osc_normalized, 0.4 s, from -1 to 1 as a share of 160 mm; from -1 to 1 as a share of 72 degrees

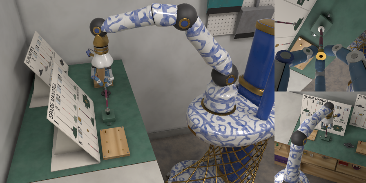R 544 -213 205, 1 1 -100, -99 11 -1, 14, tips 0 -13 146, 13 8 147, -14 8 146. Camera 790 715 797, -33 -76 -56, -91 41 -2

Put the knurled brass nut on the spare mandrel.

[0.000, 0.000, 0.000, 0.000, 0.000, 0.000, 0.72, 0.000, -0.070, 0.023, 0.086, 0.053, 0.040, -0.082, 0.054, 0.039]
